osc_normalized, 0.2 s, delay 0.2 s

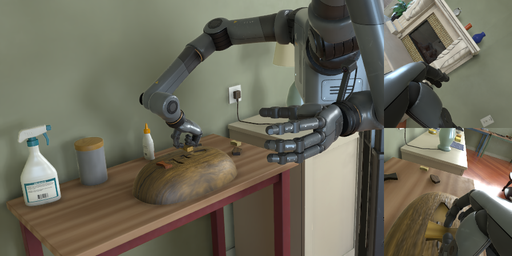R 490 -204 130, 23 -25 -94, -84 -54 -6, 3, tips 17 31 108, 25 57 109, 6 45 65, -13 42 58. L 236 510 421, 100 5 3, 5 -100 7, 96, tips 17 13 122, 29 -106 123, 6 -107 125, -18 -107 121. Base. Camera 272 1251 649, 12 -95 -29, -99 -11 -7

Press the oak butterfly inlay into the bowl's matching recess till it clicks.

[0.015, 0.075, -0.025, -0.005, -0.007, -0.013, 1.00, 0.000, 0.000, 0.000, 0.000, 0.000, 0.000, 0.000, 0.000, 0.000, 0.000, 0.000, 0.000, 0.000, 0.000, 0.000, 0.000, 0.000, 0.000, -1.00, 0.000, 0.000, 0.000, 0.000, 0.000, 0.000, 0.000, 0.000, 0.000, 0.000, 0.000, 0.000, 0.000, 0.000, 0.000]
